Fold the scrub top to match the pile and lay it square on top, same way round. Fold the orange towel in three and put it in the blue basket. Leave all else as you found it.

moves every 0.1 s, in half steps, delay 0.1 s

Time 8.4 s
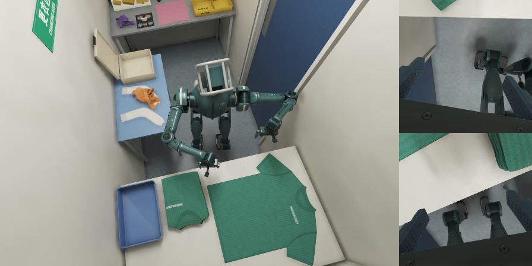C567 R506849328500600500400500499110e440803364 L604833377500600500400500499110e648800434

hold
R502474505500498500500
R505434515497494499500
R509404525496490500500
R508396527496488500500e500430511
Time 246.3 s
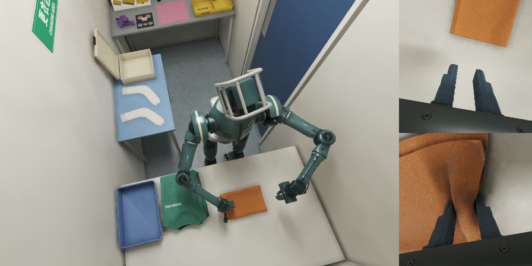C567 R539879266526597506406526479027e466801302 L611822275489599489479509597023e659758342

R508504503503500488500
R504504500503500488493
R505504502503498488500
R503504501502500490492
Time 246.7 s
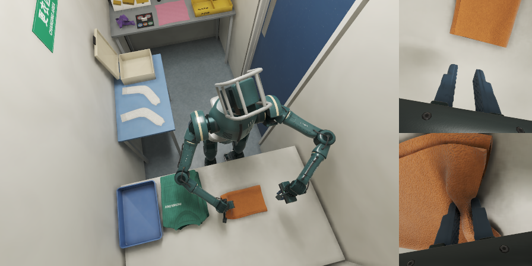C567 R540879266533594507408534480017e464803304 L611822275489599489479509597023e659758342

R503504501502500495492
R499506503502500499493
R499506503500500500494
R496508502500500500494
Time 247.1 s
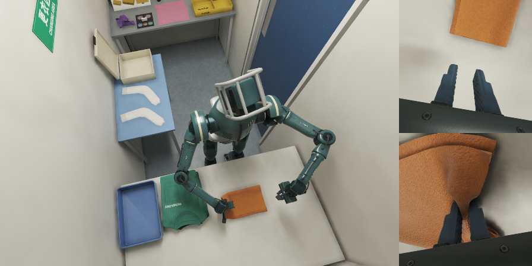C567 R541878266538592508410538480012e464803304 L611822275489599489479509597023e659758342

R496508502502500499494
R498506501502500499494
hold
R496508502
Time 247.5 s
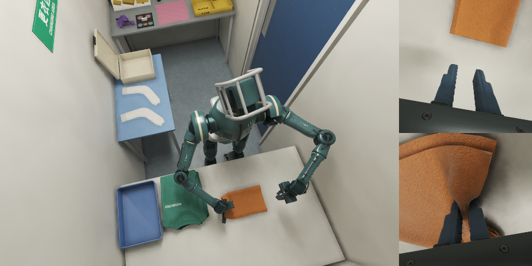C567 R541878266539592509410540480011e463803305 L611822275489599489479509597023e659758342

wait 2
R501490502499500503500
R503474503500500504500
R508464503500500504500
R512458501499500503500
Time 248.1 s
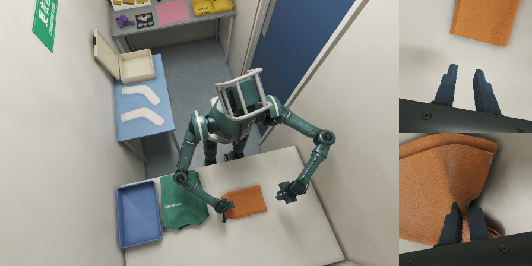C567 R542876266537592508410538480011e463802304 L611822275489599489479509597023e659758342

R512460501500500504500
R512460501498500505500
R515460504499500507500
R514462502499500507500
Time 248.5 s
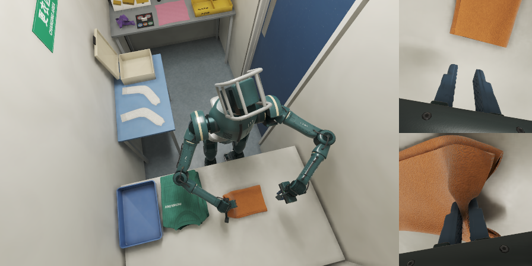C567 R544868267535593508409536480011e463799302 L611822275489599489479509597023e659758342

R515462504499498507500
R514462502499498507500
R515462504499500507500
R515466504499500507500
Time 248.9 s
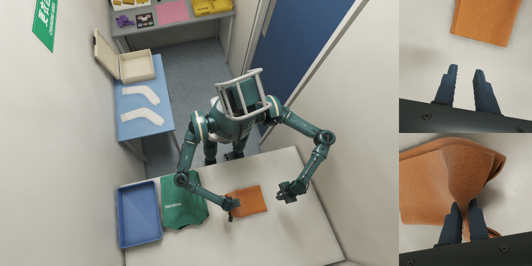C567 R547860268530595507407531479011e465795299 L611822275489599489479509597023e659758342

R511478504498500505500
hold
R500500500501500502500
hold
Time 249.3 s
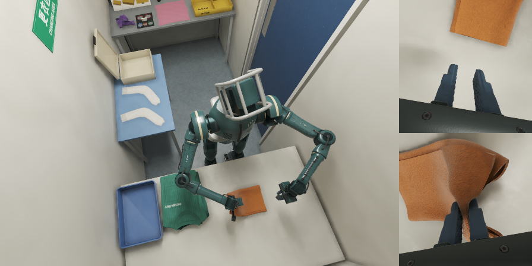C567 R549855268527596506406528479011e467793298 L611822275489599489479509597023e659758342

hold
hold
R514480502499500503500
R528460505499500507500
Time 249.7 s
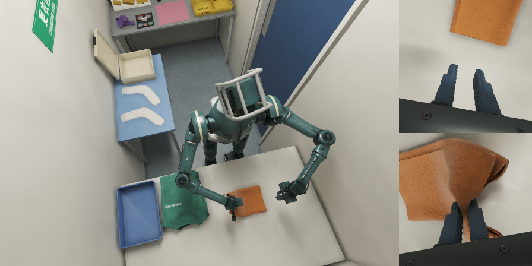C567 R549855268527596506406528479011e467793297 L611822275489599489479509597023e659758342

R536448508498500510500
R535450509498500510500
R529448507498500510500
R527446506498500510500
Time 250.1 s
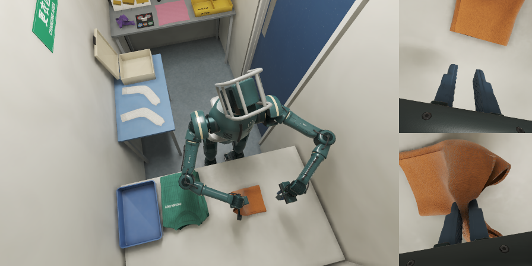C567 R556846270522597505405522479011e474789294 L611822275489599489479509597023e659758342

R524446505497500508500
R521446504499500507500
R515444504499502507500
R512444503497502508500
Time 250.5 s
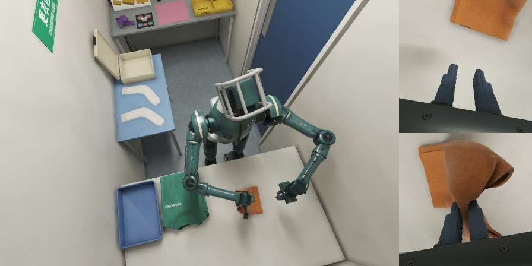C567 R561835270516599504404517479011e480783292 L611822275489599489479509597023e659758342

R510442502496504506500
R510438502495508504500
R508436503495508504500
R508438503495508504500
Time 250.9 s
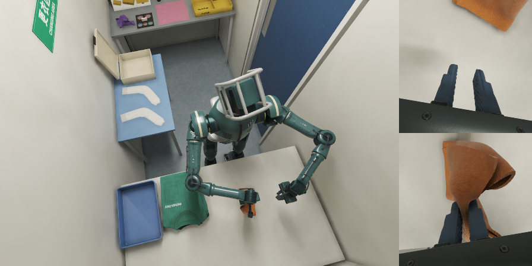C567 R563823271512599501402512482011e484776290 L611822275489599489479509597023e659758342

R506440504495508504500
R503442503495510504500
R498446501495514502500
R496450500494518501500
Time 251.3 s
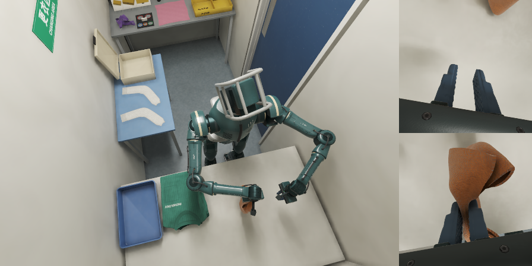C567 R564810272510599497401509487011e486769289 L611822275489599489479509597023e659758342

R493454499494522501500
R490454498493524499500
R486456498493524499500
R481458495493524499500
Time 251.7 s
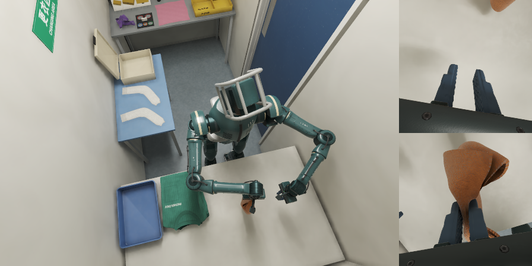C567 R563800272509599491400509500011e486764289 L611822275489599489479509597023e659758342

R476462495493524499500e481462502
R473464494493524499500e477458503
R472464495493522499500
R472468495493522499500e474472505
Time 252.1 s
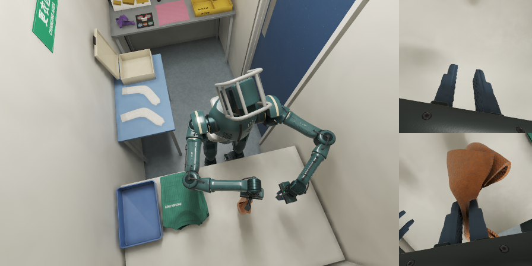C567 R558792271508598484402510516010e482757289 L611823275489599489479509597023e659758342

R481480495
hold
R500500500500502500500
hold
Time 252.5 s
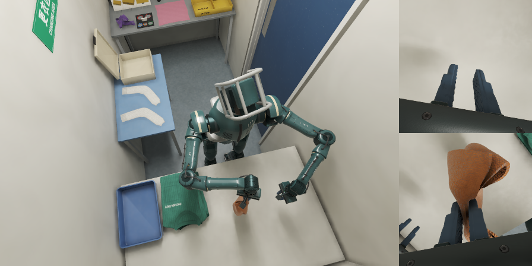C567 R554788270506598480404511525010e478753290 L611822275489599489479509597023e659758342

hold
hold
hold
hold
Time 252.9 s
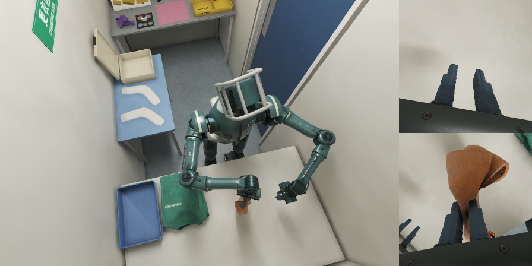C567 R554787270506598480404511525010e478753290 L611822275489599489479509597023e659758342

hold
R500498500
hold
hold
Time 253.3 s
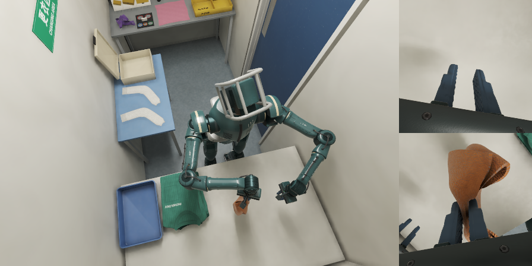C567 R555787270506598480404511525010e478753290 L611822275489599489479509597023e659758342

hold
hold
hold
hold
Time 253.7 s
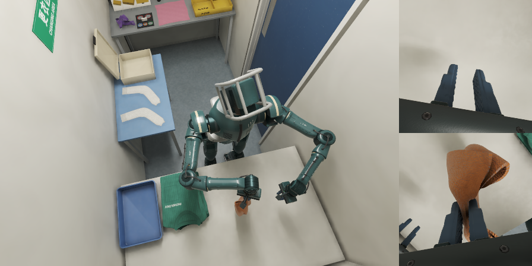C567 R555787270506598480404511525010e479753290 L611822275489599489479509597023e659758342

hold
hold
hold
hold
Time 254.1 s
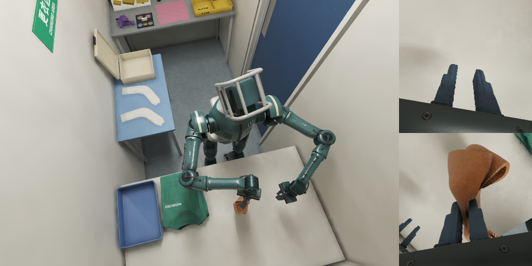C567 R555787270506598480404511525010e479753290 L611822275489599489479509597023e659758342

hold
hold
hold
hold
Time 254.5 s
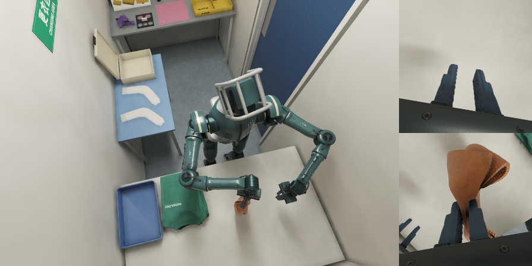C567 R555787270506598480404511525010e479753290 L611822275489599489479509597023e659758342

B500498500
B499493500
B499486500
B499479500
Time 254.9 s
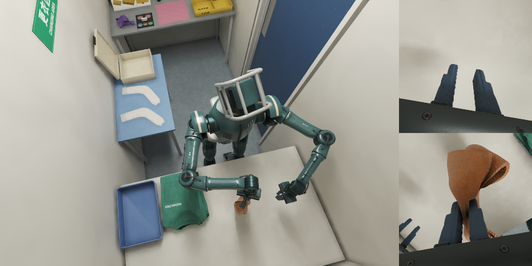C567 R554787270506598480404511525010e477753289 L610823275489599489479508597023e658758342

B499473500
B499468500
B499465500
B499464500
